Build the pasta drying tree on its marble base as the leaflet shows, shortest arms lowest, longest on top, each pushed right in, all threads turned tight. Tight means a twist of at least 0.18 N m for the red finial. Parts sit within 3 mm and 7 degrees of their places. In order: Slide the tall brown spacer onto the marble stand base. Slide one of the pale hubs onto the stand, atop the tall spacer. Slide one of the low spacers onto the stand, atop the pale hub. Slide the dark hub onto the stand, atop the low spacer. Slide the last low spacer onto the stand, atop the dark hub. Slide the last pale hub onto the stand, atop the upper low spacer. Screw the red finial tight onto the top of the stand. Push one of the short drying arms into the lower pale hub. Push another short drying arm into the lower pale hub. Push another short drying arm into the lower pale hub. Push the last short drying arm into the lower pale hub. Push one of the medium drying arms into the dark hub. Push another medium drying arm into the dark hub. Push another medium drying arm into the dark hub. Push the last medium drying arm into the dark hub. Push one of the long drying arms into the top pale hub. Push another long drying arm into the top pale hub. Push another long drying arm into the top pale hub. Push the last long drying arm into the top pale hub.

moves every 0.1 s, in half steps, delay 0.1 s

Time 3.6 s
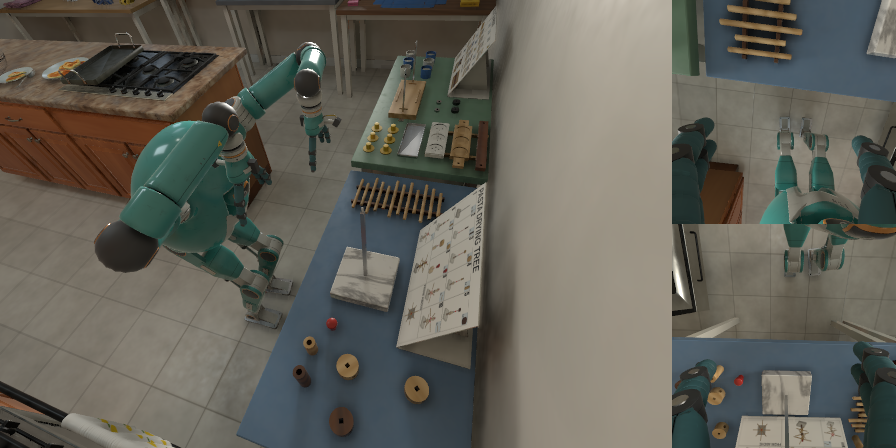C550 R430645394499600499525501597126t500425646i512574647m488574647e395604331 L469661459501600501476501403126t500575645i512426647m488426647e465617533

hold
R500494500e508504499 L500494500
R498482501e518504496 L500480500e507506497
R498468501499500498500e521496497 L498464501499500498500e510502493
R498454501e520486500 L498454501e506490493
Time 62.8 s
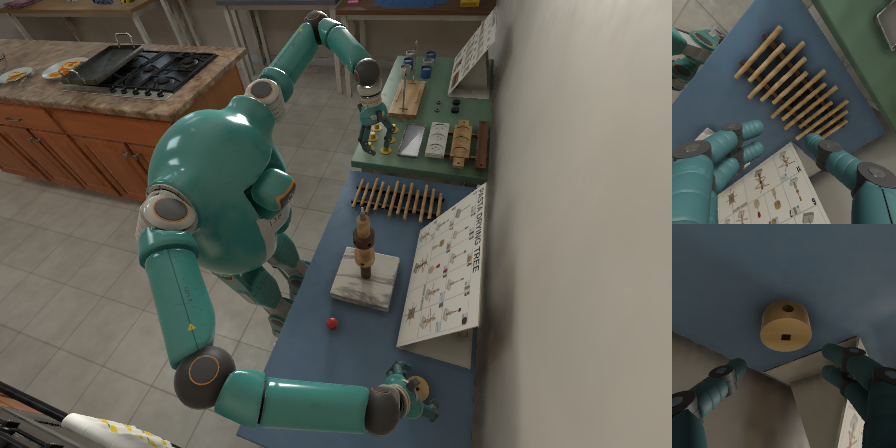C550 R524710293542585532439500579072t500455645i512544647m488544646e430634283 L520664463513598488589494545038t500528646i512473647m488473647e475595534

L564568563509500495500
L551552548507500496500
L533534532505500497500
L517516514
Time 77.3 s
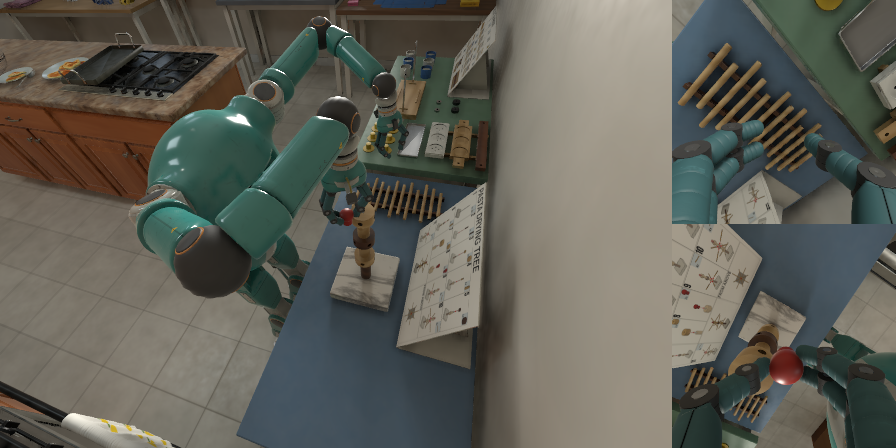C550 R493631367500600497404499474022t500481645i512519646m488521646e450583305 L534678477516599494589488544038t500528646i512473647m488473647e477600535

R539492543504476500500
R518518517502488499500
R506520503
hold
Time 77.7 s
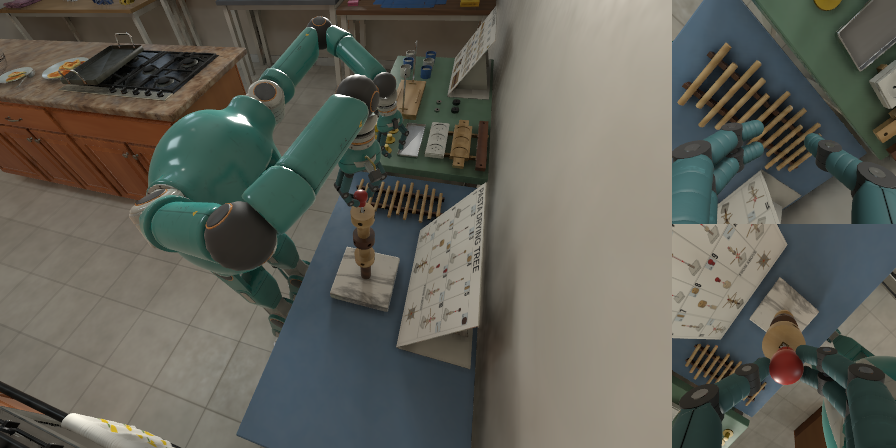C550 R500630374500600500408499460022t500481645i512519646m488521646e457583314 L534678477516599494589488544038t500528646i512473647m488473647e476599535

hold
hold
hold
R500504500
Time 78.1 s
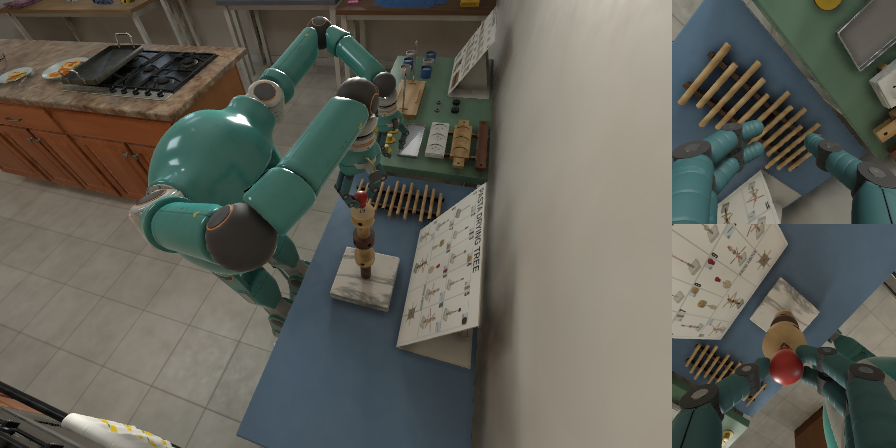C550 R500630374500600500408500460022t500481645i512519646m488521646e457583314 L534678477516599494589488544038t500528646i512473647m488473647e476599535

R503508501498500501500
R503510501
R503510501498500501500
R500508500
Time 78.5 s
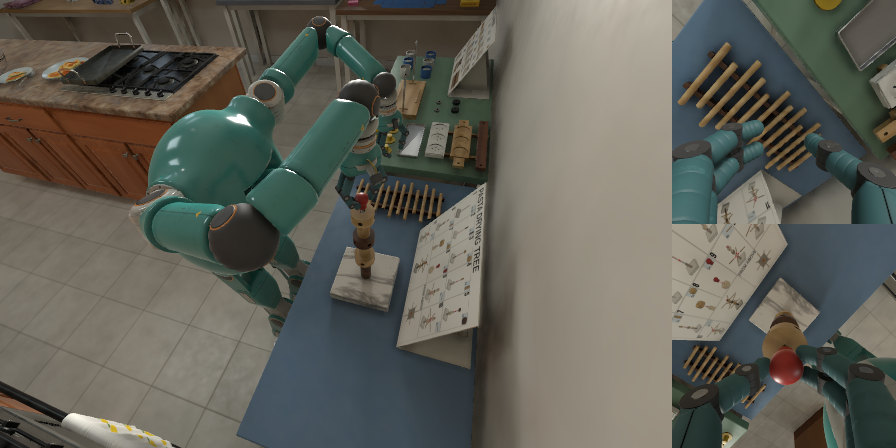C550 R500632374499600499408499460022t500481645i512519646m488521646e458583315 L534678477516599494589488544038t500528646i512473647m488473647e476599535

R500506500
hold
R500504500
R500506500
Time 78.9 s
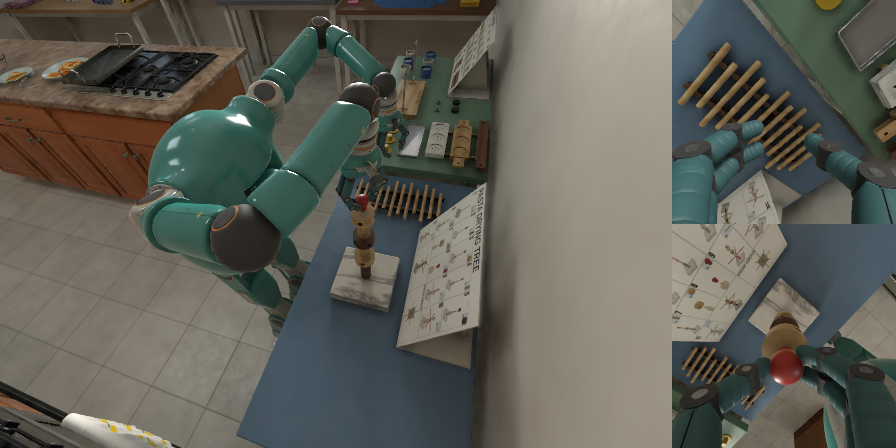C550 R500633374499600499408499460022t500481645i512519646m488521646e458584315 L534678477516599494589488544038t500528646i512473647m488473647e476599535

R500510500
R500510500
R500510500
hold
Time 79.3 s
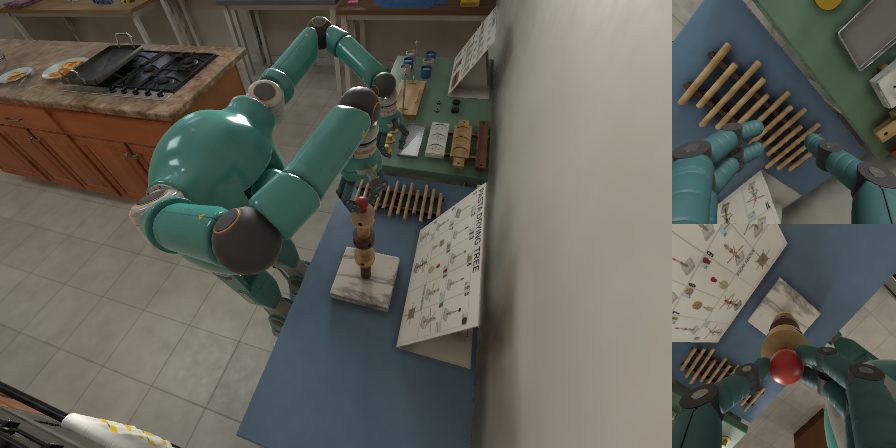C550 R500635374499600499408499460022t500481645i512519646m488520646e458585314 L534678477516599494589488544038t500528646i512473647m488473647e476599535

R500500500
hold
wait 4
R500500500500546500500
R500500500501594502500t500522490i500483493m500481493
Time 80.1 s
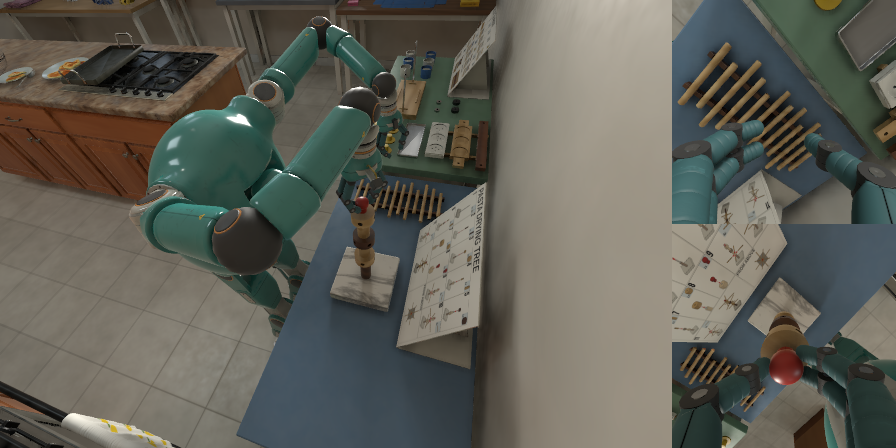C550 R500635374499600499407499464022t500481645i512519646m488521646e458584314 L534678477516599494589488544038t500528646i512473647m488473647e476599535

R500500500501612502500t500523490i500482493m500480493e491476505
R499500503498614501500
R499500503498614501500e489476506
R499500503500612500500
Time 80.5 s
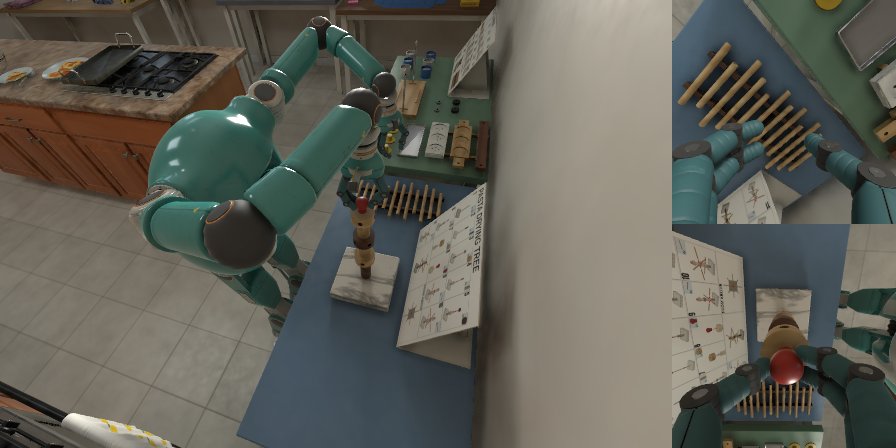C550 R500635374498600499406498535022t500481645i512519646m488520646e457581315 L534678477516599494589488544038t500528646i512473647m488473647e476600535

R500500504500614500500e487474505
R500500504500614500500
R503500505500612500500e486474508
R503500505503612501500
